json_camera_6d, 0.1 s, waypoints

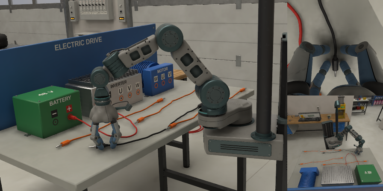R -142 183 1475, 6 96 27, -60 25 -76, 42, tips 0 -30 157, 30 0 158, 0 31 157, -30 0 157. Base. Camera 1431, -6 -96 -27
{"arm": {"position": [-0.142, 0.183, 1.475], "rotation": [0.798, 0.110, -0.592, -0.599, 0.251, -0.760], "gripper": 0.042, "thumb": [0.000, -0.030, 0.157], "index": [0.030, 0.000, 0.158], "middle": [0.000, 0.031, 0.157], "ring": [-0.030, 0.000, 0.157]}, "base": [0.000, 0.000, 0.000]}

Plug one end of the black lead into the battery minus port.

{"arm": {"position": [-0.142, 0.183, 1.475], "rotation": [0.798, 0.110, -0.593, -0.599, 0.249, -0.761], "gripper": 0.025, "thumb": [0.000, -0.018, 0.157], "index": [0.018, 0.000, 0.158], "middle": [0.000, 0.020, 0.157], "ring": [-0.019, 0.000, 0.157]}, "base": [0.000, 0.000, -0.001]}
